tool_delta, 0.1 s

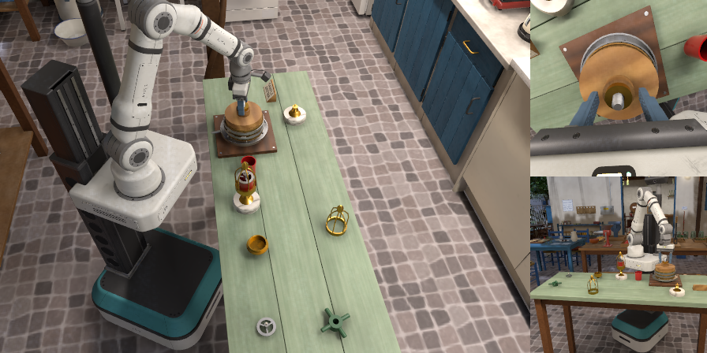R -71 1090 1240, 1 100 1, -13 1 -99, 60. Base. Camera 1239, 1 77 64, 100 -1 0

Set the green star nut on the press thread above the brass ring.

R500500493500500500500
